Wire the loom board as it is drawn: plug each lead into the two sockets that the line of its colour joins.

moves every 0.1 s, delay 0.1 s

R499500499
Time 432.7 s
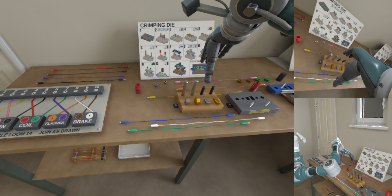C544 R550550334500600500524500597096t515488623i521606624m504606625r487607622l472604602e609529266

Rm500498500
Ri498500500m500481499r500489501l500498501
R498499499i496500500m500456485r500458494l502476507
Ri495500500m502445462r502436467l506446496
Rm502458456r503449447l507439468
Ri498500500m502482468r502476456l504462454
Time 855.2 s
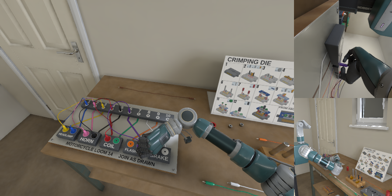C544 R495623306417550523468489406010t515529606i517564609m506544567r490542558l478541553e599600264

Ri500500499m500499505r500500504l500500503
Rt501500500m500499504r500500502l500500502
R503496498r500500502
R511491496t501500500
R517484495500502500500r500500502l501500501
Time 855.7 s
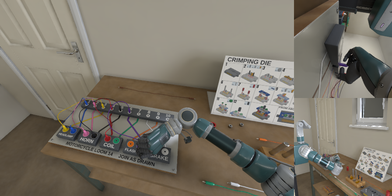C544 R495622306417550523468489406011t517528606i517566608m506544574r490541564l478540558e599599263

R519480495499504500500r500499501
R516474497497508499500
R513470501495512498500l500499501e519482489
R511466503493516498500e520479488
R510466504493518499500e519479487
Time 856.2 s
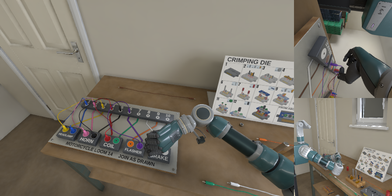C544 R504611305420552530457486411011t517528606i517566608m506543574r490540566l479539559e608594258

R510467506493519499500
R512471508493518500500
R512477509493518500500
R509484508493518500500
R506489507493518500500
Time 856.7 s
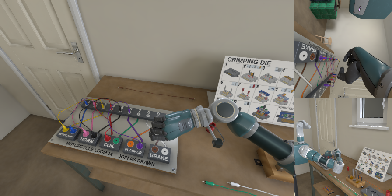C544 R511597310434559546431477431011t517528606i517566608m506543574r490540566l479539560e616584251

R504493505493518501500
R504495505493519501500
R504496504492519501500e509482490
R503496505492518501500e509479493
R503497505492518501500e507480495
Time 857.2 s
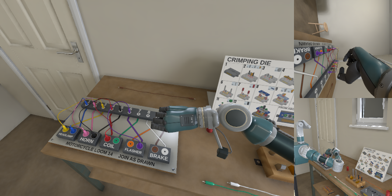C544 R515593313451565558413469461011t517528606i517566608m506543574r490540566l479539560e621577246

R504497506492518501500e505483496
R504497506492518501500
R504498507492518501500
R504500507491518501500
R505500508491518502500
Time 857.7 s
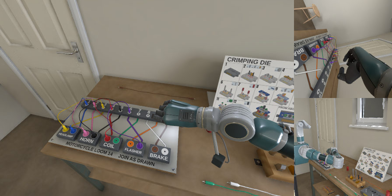C544 R519592317469573561407465495011t517528606i517566608m506543574r490540566l479539560e623568245

R505499509491518502500
R505499509491517502500
R505500509490517502500
R506500509490517502500
R506499509490517503500
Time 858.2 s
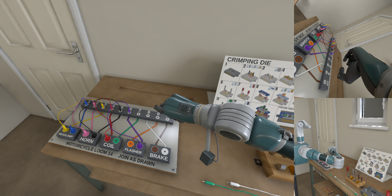C544 R523592322485582555411464529011t517528606i517566608m506543574r490540566l479539560e621570248

R505500509489517503500
R505500509489516504500
R505499509489516504500
R506499509489516505500
R506500509489515506500
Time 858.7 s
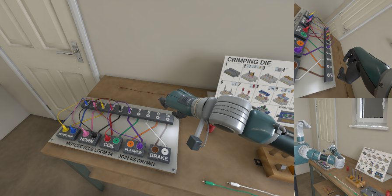C544 R527593326494591542427467560011t517528606i517566608m506543574r490540566l479539560e619572254

R506500509490515506500
R506500508490515506500
R506500508490515507500
R506499509490515508500
R507499509490515509500
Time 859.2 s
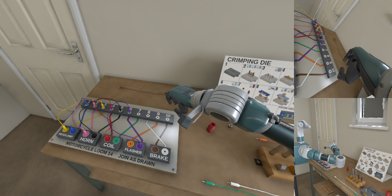C544 R530593331492596526450474583011t517528606i517566608m506543574r490540566l479539560e616572258

R507500508490514509500
R507501507491514510500
R506500507492515510500
R506500507492515511500e501500499
R506500507493514511500
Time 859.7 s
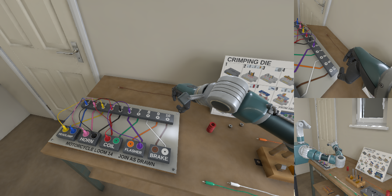C544 R534593335480597513478483596011t517528606i517566608m506543574r490540566l479539560e615573260

R507500507494514511500
R507501506494514512500
R507500506495515512500
R506501506496515512500
R506501506496514512500
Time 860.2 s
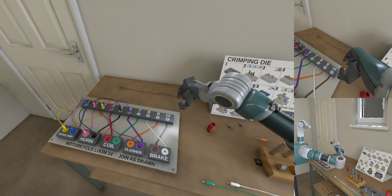C544 R537593338463592509506492600011t517528606i517566608m506543574r490540566l479539560e615575258

R506501505497513512500
R505501503498511510500
R502500502499508506500
hold
hold
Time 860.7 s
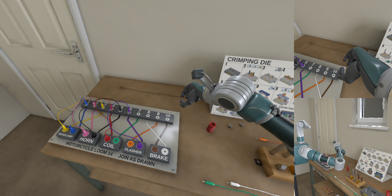C544 R540594341449585515528500596011t517528606i517566608m506543574r490540566l479539560e616578256

hold
hold
R499497499500500500500
R499490499e501490498
R499482499e501481498
R499477499e501476498
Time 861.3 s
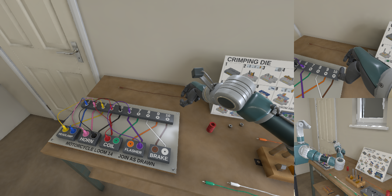C544 R540593341449585515528500596011t517528606i517566608m506543574r490540566l479539560e616578256

R499480499e501479498
R499485499e501484499
R499493499e500493499
hold
hold
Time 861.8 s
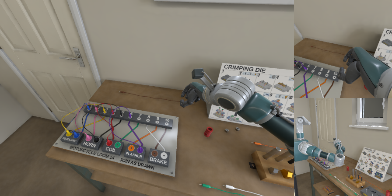C544 R540594341449585515528500596011t517528606i517566608m506543574r490540566l479539560e616578256

hold
hold
B499502500
B494510501
B486523504
B479535506
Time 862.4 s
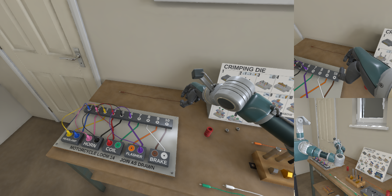C544 R540594341449585515528501596011t517528606i517566608m506543574r490540566l479539560e615578255

R493498498 B475540507
B478536505
B485524503
hold
hold
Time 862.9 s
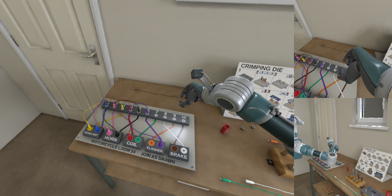C544 R540593341450585515528500596011t517528606i517566608m506543574r490540566l479539560e618578256

hold
hold
hold
hold
hold
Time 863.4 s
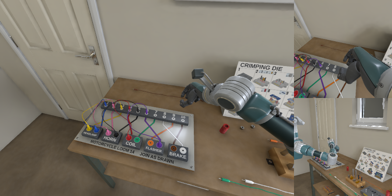C544 R540594341449585515528500596011t517528606i517566608m506543574r490540566l479539560e615578256

hold
hold
hold
R505501489
R513503478
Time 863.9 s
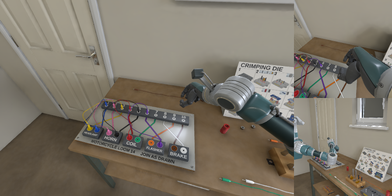C544 R540594341449585515528500596011t517528606i517566608m506543574r490540566l479539560e616578256

R523504466
R528505459
R531507454
R532507453500501500500
R532507452
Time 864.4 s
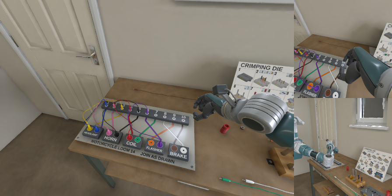C544 R552596324449585515529500596011t517528606i517566608m506543574r490540566l479539560e625574234

R532507452
R532507453
R533507453
R533508453e479438433
R533509453e472442441
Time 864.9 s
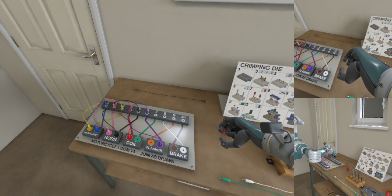C544 R569600300449585516529500596011t517528606i517566608m506543574r490540566l479539560e626550197

R532513455500501499500
R531520458500502499500
R524534469
R516545480
R506545491
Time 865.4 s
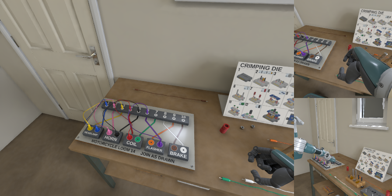C544 R585609279450585517531500595011t517528606i517566608m506543574r490540566l479539560e614529176

R501537498
R498531501
R496529501e510522509
R497527501e506532499
R497522501e504530497
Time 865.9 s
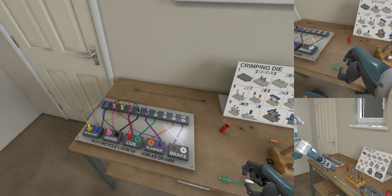C544 R587628275449585515530501595011t517528606i517566608m506543574r490540566l479539560e619536182

R497517500
R497509500
hold
R498501500
hold
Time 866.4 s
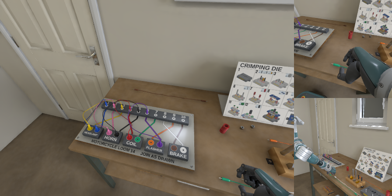C544 R587636276450585516530500595011t517528606i517566608m506543574r490540566l479539560e620546181

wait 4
R496501501
hold
hold
hold
R493506504500499500500
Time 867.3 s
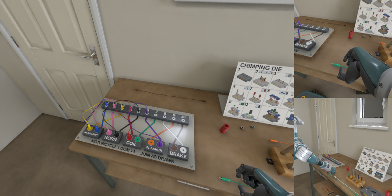C544 R586636276450585516530500595011t517528606i517566608m506543574r490540566l479539560e620547181

R488512508501497500500
R485517511501496500500
R485518510500496500500
R489515507
R493511503
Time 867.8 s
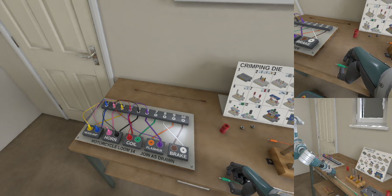C544 R581643280449585514525500597011t517528606i517566608m506543574r490540566l479539560e622554186

R496510501
R497509500
R498506500
Rt499500501
Rl500501500
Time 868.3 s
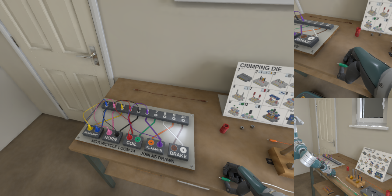C544 R580646281449585514525499597011t518529605i517566607m506543574r490540566l479539560e623558188

Rr500501500
Rt499502502i500498501
Rt499504501i500496500
hold
Ri500495501l500499500
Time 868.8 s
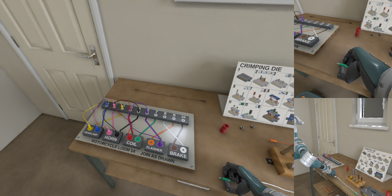C544 R580646281449585514525499597008t519530606i518564607m506544574r490541566l479540560e623558188

hold
Rt499502501i501496501
Rt499502500i501495500
Rt499503500
Ri500495500
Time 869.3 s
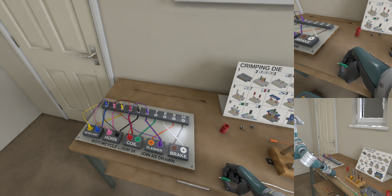C544 R580646281449585514525499597003t519533606i519558608m506544574r490541566l479539560e623558188

Rt499503501i500495501
Rt499502501i500498501
Rt499503499i500496498m500500499r500500499l500500499
Rt500509496i502492495m500500497r500500497l501500498
Rt500512494i502489493l501500497
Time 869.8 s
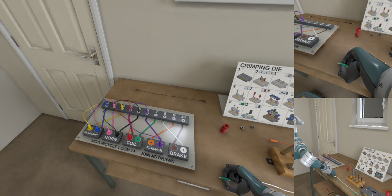C544 R580646281449585514525499597000t519535606i519555607m506544573r490541565l479539559e623558188

Rm500500497r500500497
Rm500500497r500500497l501500497
Rm500500497r500500497
R499500499m500500497r500500497l500500498
R499496499i499488493m500500497r500500497l500500498
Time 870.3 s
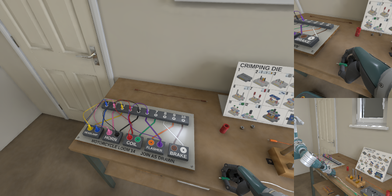C544 R580646281449585514525499597000t519536606i522555608m506544568r490541561l480539555e623558188

R499490499
R499484499t501510495i500490494m500500497r500501497l500501498
R498483499t500506497i501494496m500500497
R498485500t501505498i500495497
R498491501m500501498r499501498l500501499
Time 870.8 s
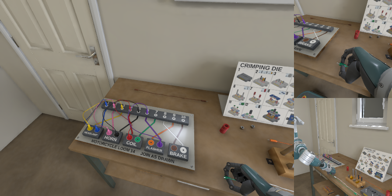C544 R581639280449585514525500597000t517536606i521555608m506544564r490541557l479540552e622554186

R498496500t502505497
Rl500501499
hold
hold
R498490501500498498500
